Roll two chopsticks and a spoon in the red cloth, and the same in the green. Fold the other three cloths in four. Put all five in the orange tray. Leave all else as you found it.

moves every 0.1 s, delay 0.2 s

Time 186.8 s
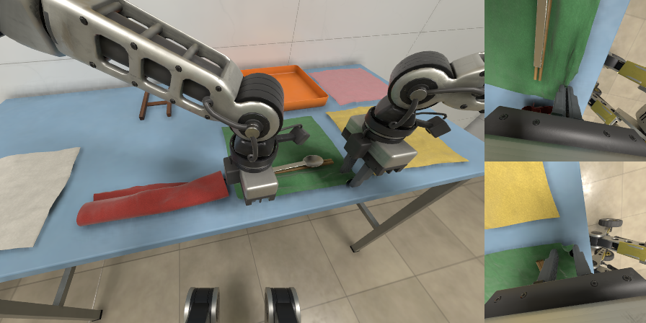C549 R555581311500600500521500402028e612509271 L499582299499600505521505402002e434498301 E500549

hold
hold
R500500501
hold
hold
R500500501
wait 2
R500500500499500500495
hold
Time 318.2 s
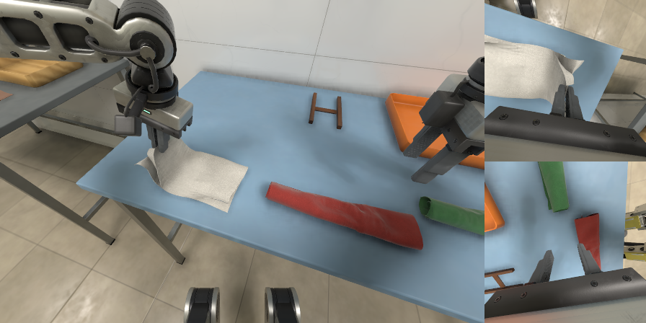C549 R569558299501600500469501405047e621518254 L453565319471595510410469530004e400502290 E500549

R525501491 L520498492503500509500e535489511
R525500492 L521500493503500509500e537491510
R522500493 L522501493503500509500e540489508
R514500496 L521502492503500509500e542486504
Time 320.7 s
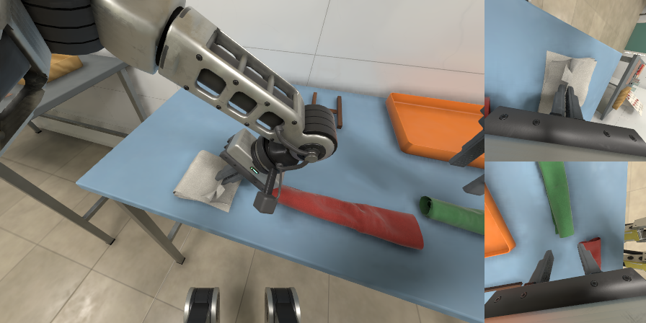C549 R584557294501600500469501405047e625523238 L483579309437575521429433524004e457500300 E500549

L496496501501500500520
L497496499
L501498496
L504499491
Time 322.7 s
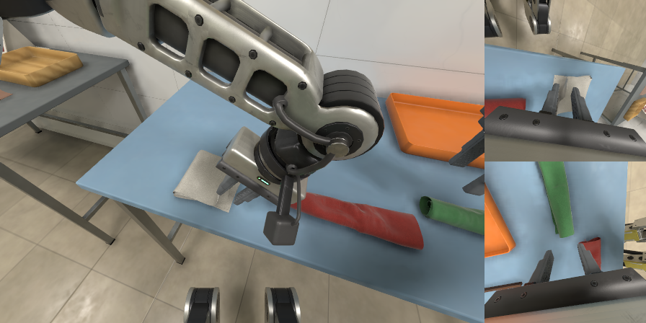C549 R584557294501600500469501405047e625523238 L489568292452586516418450527024e451493298 E500549

hold
L500500501
hold
L499500501500500499494
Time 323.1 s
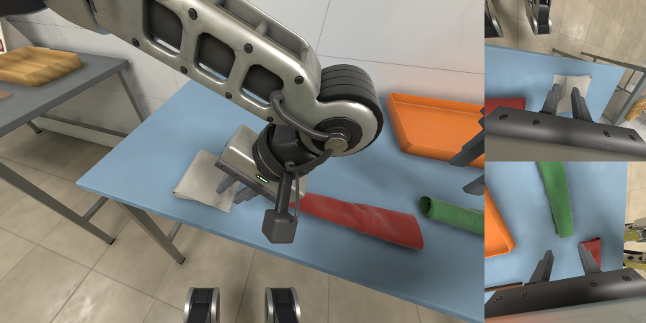C549 R584557294501600500469501405047e625523238 L489567292453587516418450528024e450492298 E500549

L493501507499500496500
L486502515497500493494
L480505522496500490494
L479508524496500487495
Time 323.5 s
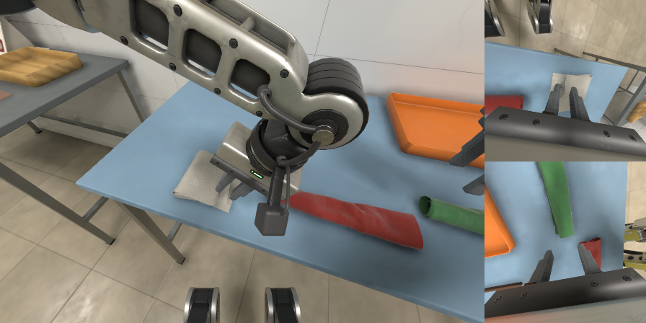C549 R584557294501600500469501405047e625523238 L487568295456589515416453528014e447492298 E500549

L481515521496500486496
L485521516496500488497
L493522510497500491497
L500520504497500493500
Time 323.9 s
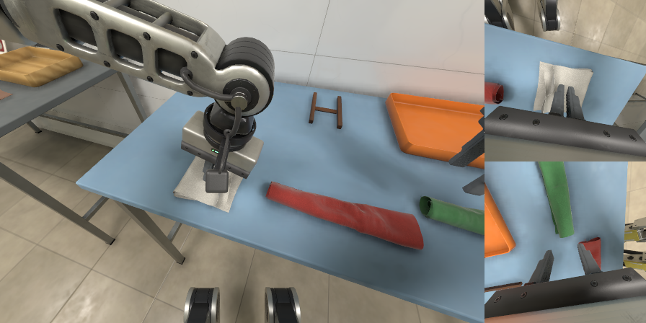C549 R584557294501600500469501405047e625523238 L479573304473596509409472530003e427497300 E500549

L507515499498500494500
L511509496499500496500e504502502
L514503494499500497500e509499502
L515501493499500497500
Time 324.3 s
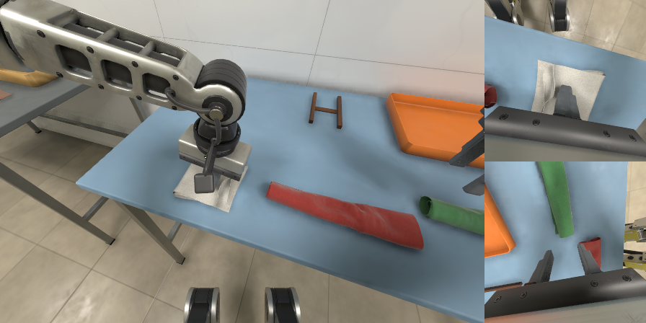C549 R584557294501600500469501405047e625523238 L480580305483598505407482531000e420504300 E500549

L516501493499500497500
L515501492499500497500
L515500492499500497500
L515499493499500497500
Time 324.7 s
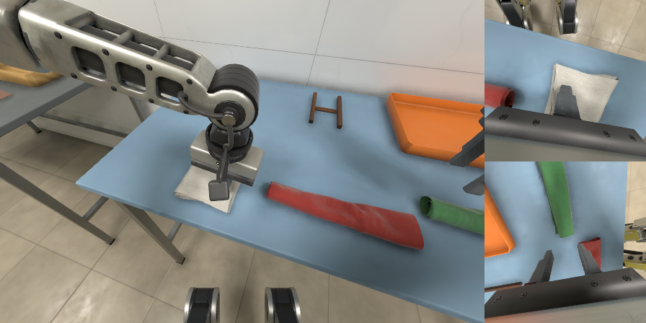C549 R584557294501600500469501405047e625523238 L486581302487599504406487532000e424504301 E500549

L514497496499500496500
L512493498499500495500
L510482500498500495500
L508472501498500495500
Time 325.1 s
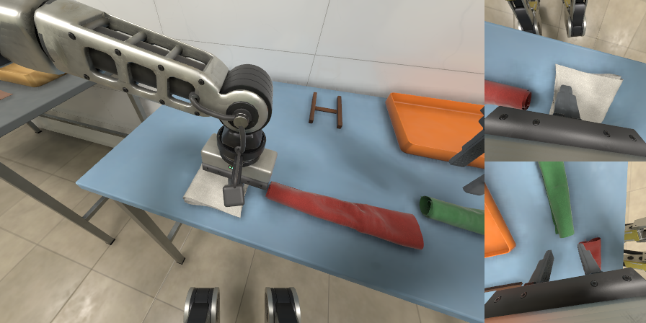C549 R584557294501600500469501405047e625523238 L493579299494600502405493532000e427505302 E500549

L505471501499500496500
L503478500499500497500
L502488500
hold
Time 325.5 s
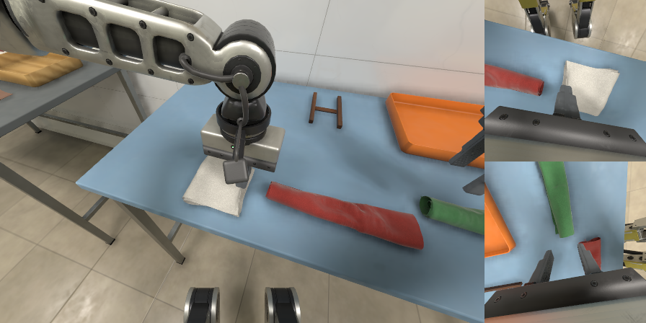C549 R584557294501600500469501405047e625523238 L495569300499600500405499532000e425502301 E500549

hold
L500500500
hold
B500500497
B500500493
B500500487
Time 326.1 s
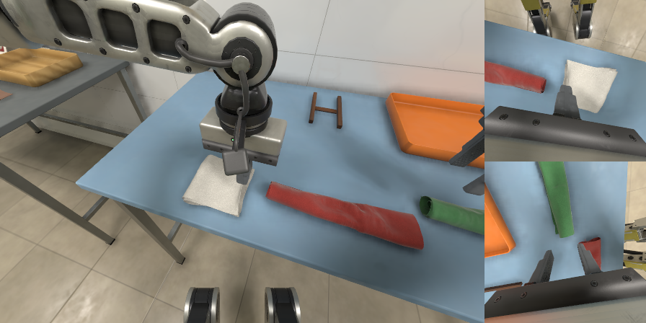C549 R584557294501600500469501405047e625523238 L496567300500600500405500532000e424501301 E500549

B500500481
B500500476
B500500471
B500500466
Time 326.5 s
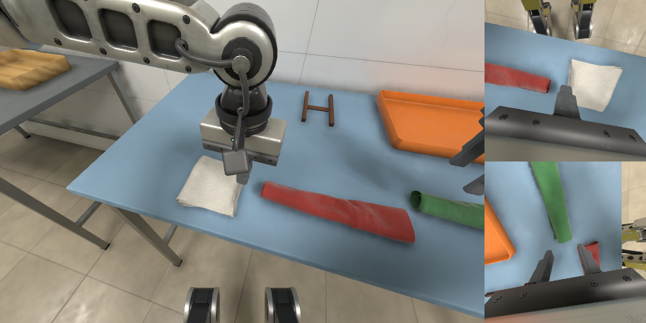C549 R584557294501600500469501405047e625523239 L496567300500600500405500532000e424501300 E500549

R501500499 B500500461
B500500456
B500500451
L501500500 B500500447
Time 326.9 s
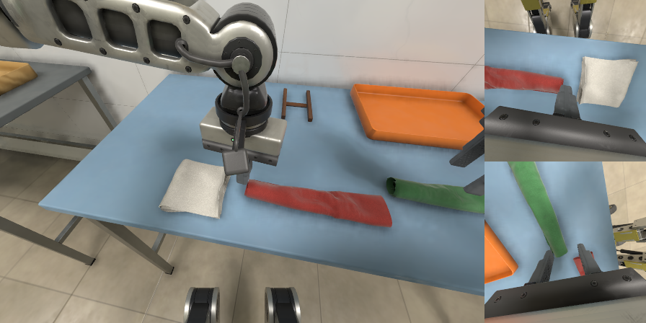C549 R585557293501600500469501405047e625523240 L496567300500600500405500532000e423501299 E500549

B500500443
B500500438
B500500434
B500500431
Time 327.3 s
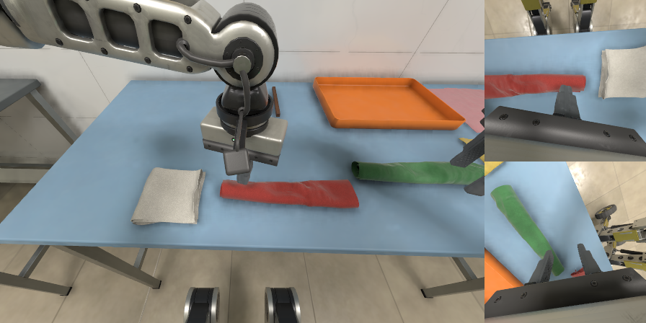C549 R585557293501600500469501405047e624523241 L496567300500600500405500532000e423501299 E500549

B500500428
B500500425
B500500423
B500500420
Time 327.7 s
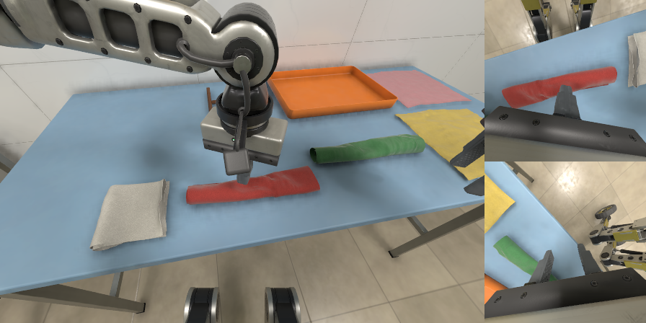C549 R585557293501600500469501405047e624523241 L496567300500600500405500532000e422501299 E500549

B500500418
B500500416
B500500415
B500500414
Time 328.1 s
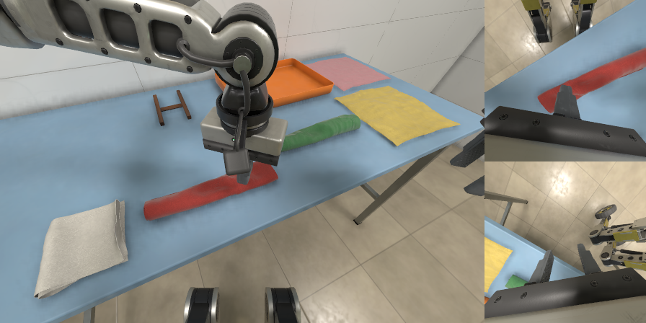C549 R585557293501600500469501405047e624523242 L496567300500600500405500532000e422501298 E500549

B500500413
R500500499 B500500413
B500500413
B500500413
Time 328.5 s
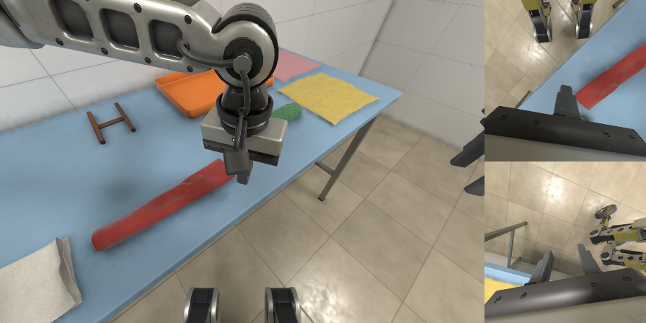C549 R585557293501600500469501405047e624523242 L496567300500600500405500532000e422501298 E500549

B500500414
B500500415
B500500416
B500500418
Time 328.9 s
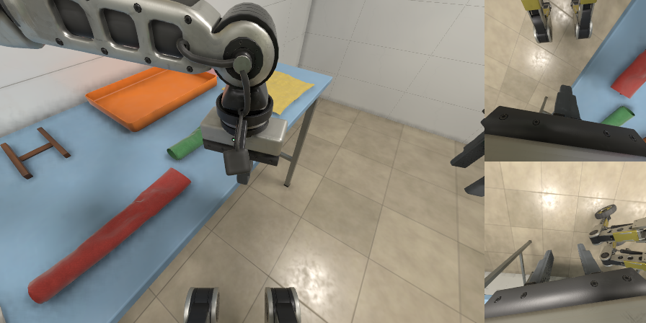C549 R585557293501600500469501405047e624523241 L496567300500600500405500532000e422501298 E500549

B500500420
B500500422
B500500425
B500500428
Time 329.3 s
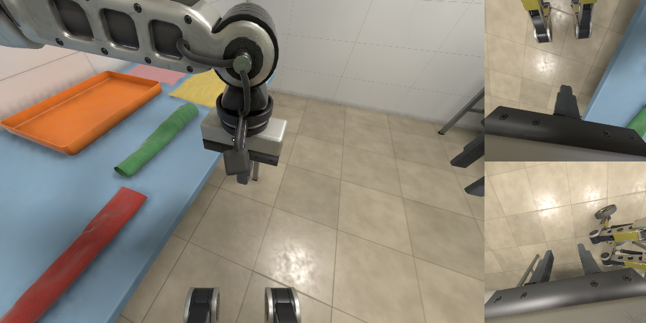C549 R585557293501600500469501405047e624523241 L496567300500600500405500532000e422501299 E500549

R500500501 B500500431
B500500435
B500500439
B500500442
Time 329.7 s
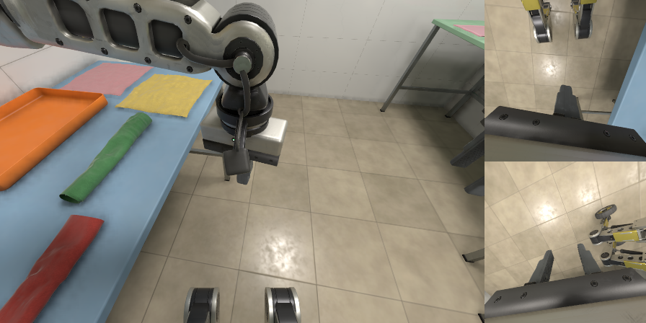C549 R585557294501600500469501405047e625523238 L496567300500600500405500532000e424501301 E500549

B500500446
B500500451
B500500456
B500500461
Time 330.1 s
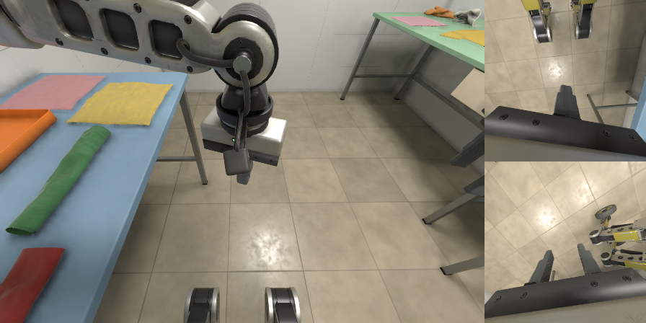C549 R585557294501600500469501405047e625523238 L496567300500600500405500532000e424501301 E500549

B500500466
L499500500 B500500471
B500500476
R499500501 B500500481
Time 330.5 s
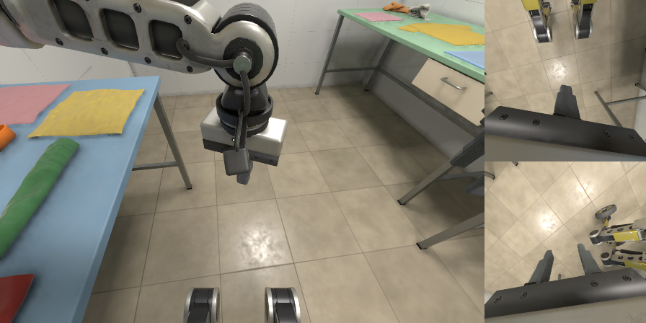C549 R585557294501600500469501405047e625523239 L496567300500600500405500532000e424501300 E500549

B500500487
B500500492
hold
hold
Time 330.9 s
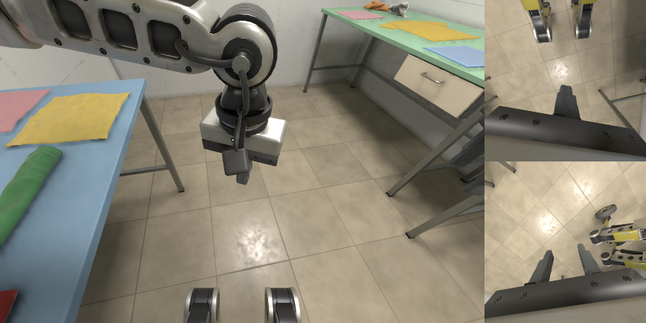C549 R584557294501600500469501405047e625523238 L496567300500600500405500532000e424501301 E500549

hold
B501500500
B505500501
B513500503
B522500505
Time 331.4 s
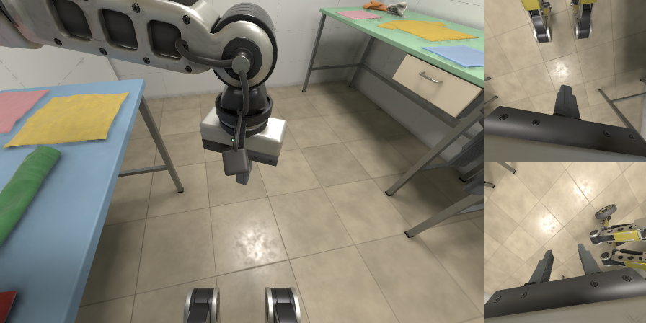C549 R584557294501600500469501405047e625523238 L496567300500600500405500532000e424501301 E500549

B531500506
B538500508
B545500509
B552501511
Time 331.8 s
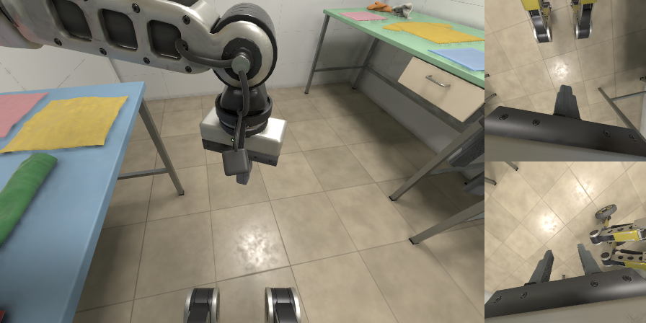C549 R584557294501600501469501405047e625523238 L496567300500600500405500532000e424501301 E500549

B557501512
B562501513
B566501514
B569501515
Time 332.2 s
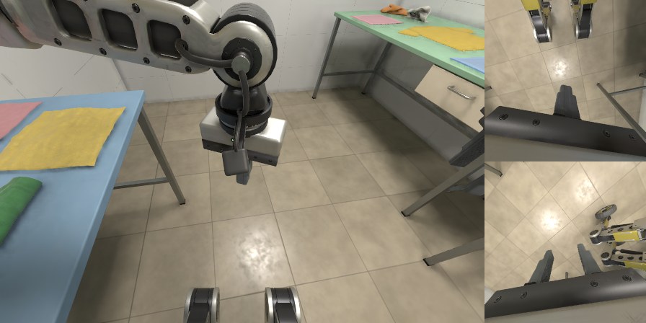C549 R584557294501600500469501405047e625523238 L496567300500600500405500532000e424501301 E500549

B570501515
B571501515
B571501515
B570501515
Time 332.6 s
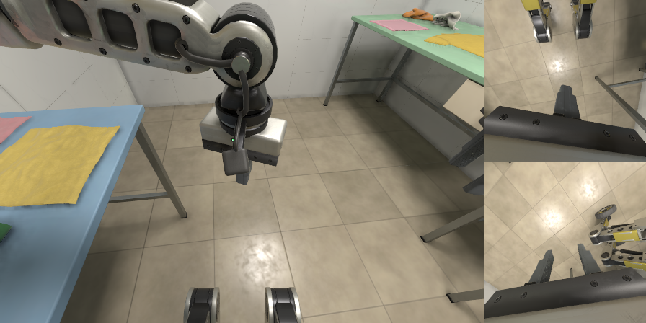C549 R584557294501600500469501405047e625523238 L496567300500600500405500532000e424501301 E500549

B567501515
B564501514
B560501513
B555500512
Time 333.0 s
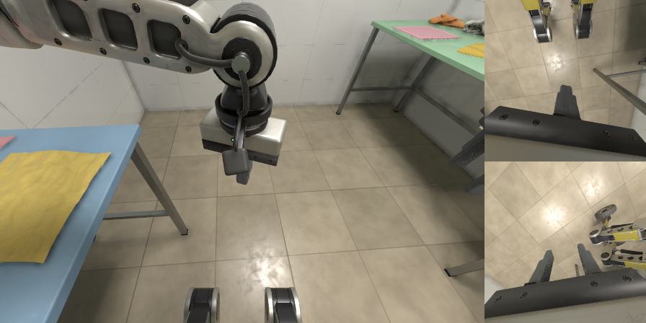C549 R584557294501600500469501405047e625523242 L496567300500600500405500532000e424501304 E500549

B549500510
B543500509
B536501508
B528500506
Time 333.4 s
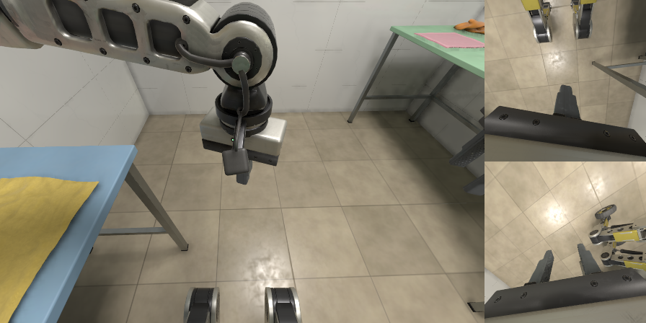C549 R584557294501600500469500405047e625523238 L496567300500600500405500532000e424501300 E500549

B519500504
B511500502
B504500502
B500500506
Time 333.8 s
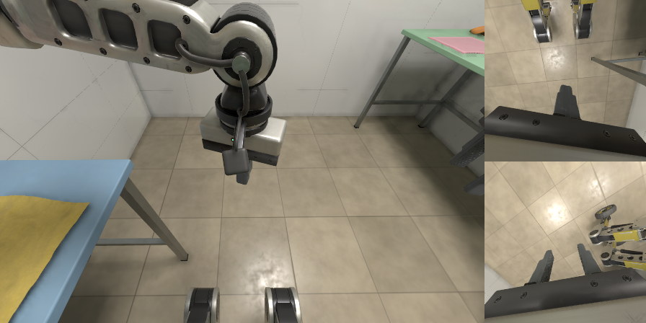C549 R584557294501600500469500405047e625523238 L496567300500600500405500532000e424501300 E500549

B499500512
B500500520
B501500528
B501500535
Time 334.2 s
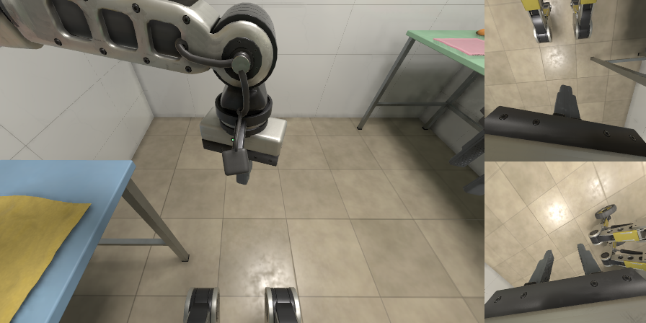C549 R584557294501600500469501405047e625523239 L496567300500600500405500532000e424501300 E500549

R499500501 L499500500 B500500541
B500500548
B500500554
B500500560
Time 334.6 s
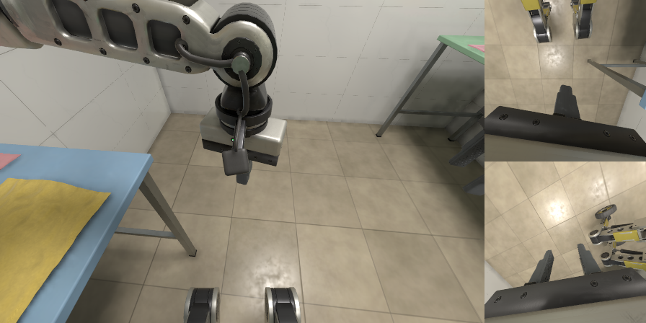C549 R584557294501600500469501405047e625523238 L495567300500600500405500532000e424501301 E500549

B500500565
B500500570
B500500574
B500500577
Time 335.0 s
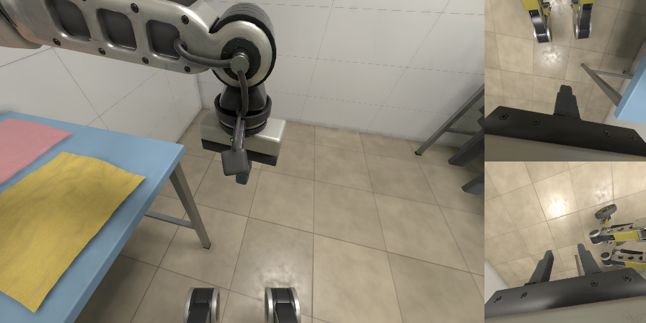C549 R584557294501600500469501405047e625523238 L495567300500600500405500532000e424501301 E500549

B500500580
B500500582
B500500584
L499500500 B500500585
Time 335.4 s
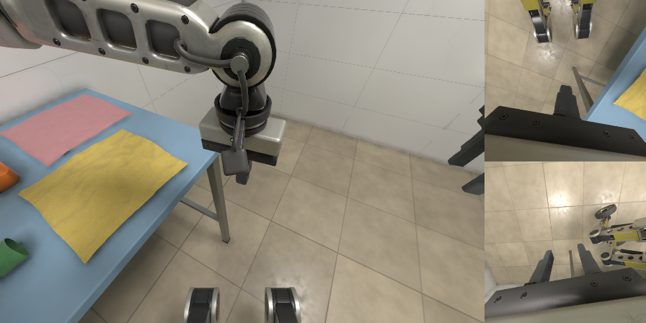C549 R584557294501600500469500405047e625523238 L495567300500600500405500532000e424501301 E500549

B500500585
B500500584
B500500583
B500500582
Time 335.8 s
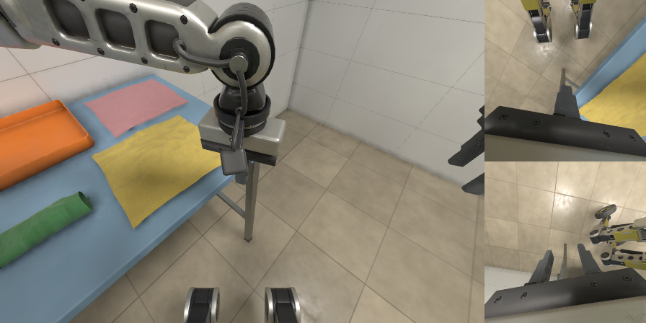C549 R584557294501600500469500405047e625523238 L495567300500600500405500532000e424501300 E500549

B500500579
B500500576
B500500572
L501500500 B500500568
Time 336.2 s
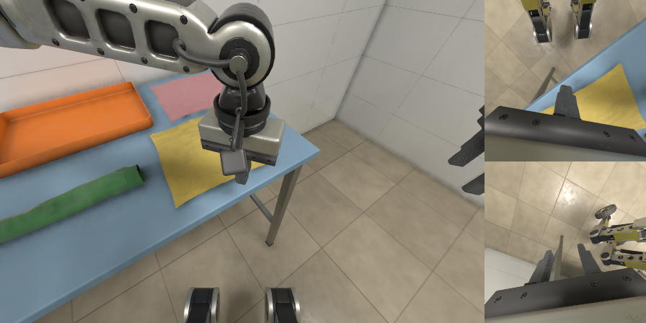C549 R584557294501600500469500405047e625523238 L495567300500600500405500532000e424501301 E500549

B500500563
B500500558
B500500552
B500500545
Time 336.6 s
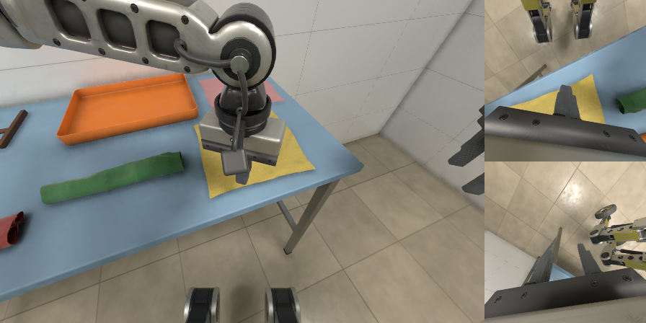C549 R584557294501600500469500405047e624523241 L495567300500600500405500532000e422501299 E500549

B500500539
B500500532
B500500525
B500500517
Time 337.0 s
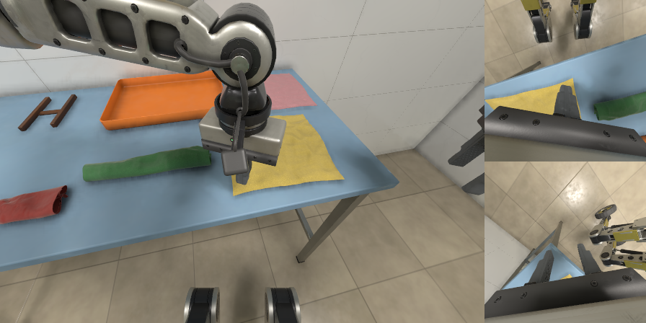C549 R584557294501600500469501405047e625523238 L495567300500600500405500532000e424501301 E500549

R501500499 L501500500 B500500510
hold
hold
hold
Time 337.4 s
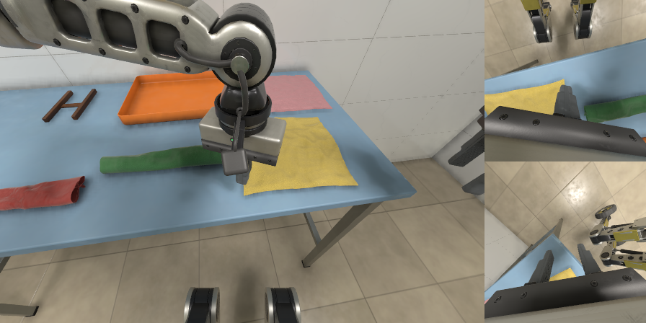C549 R584557294501600500469501405047e625523238 L496567300500600500405500532000e424501301 E500549

hold
R500499500 L500499500
R500494500e500494500 L500494500e500494500
R500486500e500486500 L500486500e500486500
R500479500e500480501 L500479500e500479500
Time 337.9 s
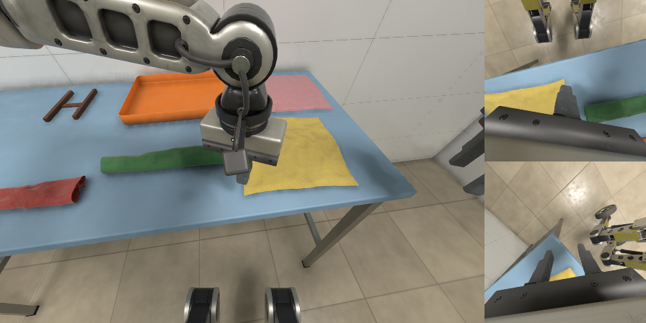C549 R584557294501600500469501405047e625523238 L496567300500600500405500532000e424501301 E500549

R500474500e500478502 L500474500e499477499
R500475500e500478502 L500474500e499477499
R500478500e500479500 L500478500e500479500
R500480500e500479500 L500480500e500480500
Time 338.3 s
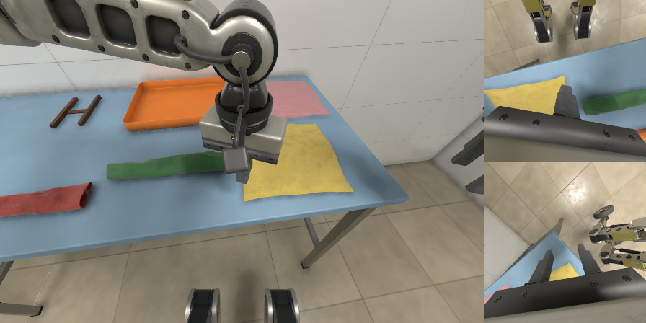C549 R584555294501600500469501405047e625522238 L496566300500600500405500532000e424499300 E500549

R500480500e500479500 L500480500e500480500
R500481500e500480500 L500481500e500480500
R500481500e500480500 L500481500e500480500
R500483500e500481499 L500483500e500481501
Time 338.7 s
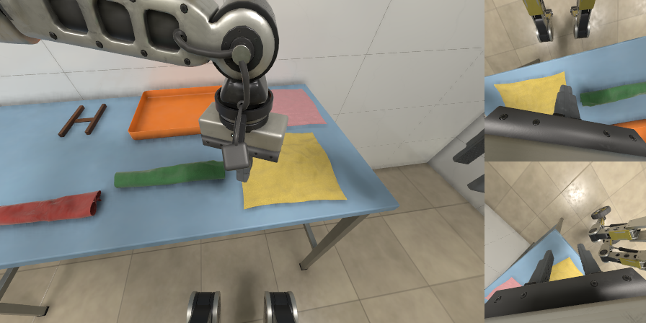C549 R584555294501600500469501405047e625523238 L496565300500600500405500532000e424500300 E500549

R500489500e500483498 L500489500e500485501
hold
L500500500
hold
